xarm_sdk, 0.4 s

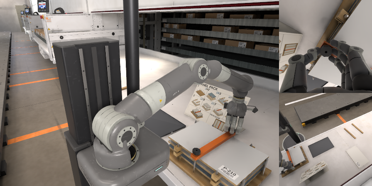R 104 741 720, 0 0 -100, 44 -90 0, 33, tips 0 -27 176, 30 23 177, 0 29 178, -30 23 177. Base. Camera 503 -238 1342, -73 55 -39, 61 79 -1
arm.set_servo_cartesian([104.0, 741.4, 719.9, 179.9, 0.2, 26.3])
arm.set_gripper_position(184)
arm.move_thumb(0.0, -27.2, 175.5)
arm.move_index(30.3, 22.7, 177.5)
arm.move_middle(0.0, 29.0, 178.5)
arm.move_ring(-30.3, 22.6, 177.4)
base.move(0.0, 0.0, 0.0)

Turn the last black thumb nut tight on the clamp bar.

arm.set_servo_cartesian([105.0, 741.0, 719.6, 180.1, -0.1, -9.4])
arm.set_gripper_position(212)
arm.move_thumb(0.0, -30.4, 175.8)
arm.move_index(30.3, 26.5, 177.5)
arm.move_middle(0.0, 31.8, 178.6)
arm.move_ring(-30.3, 26.5, 177.4)
base.move(0.1, 0.0, 0.0)
